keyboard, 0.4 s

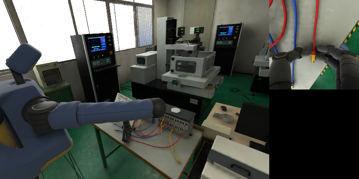R -128 932 953, -1 100 0, -34 0 -94, 15, tips 0 -20 158, 15 18 160, -15 17 160. Base. Camera 1787, -3 40 92, 100 7 0

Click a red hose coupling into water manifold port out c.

> x8 thumb 0 -1 0 index 0 -5 0 middle 0 0 -1
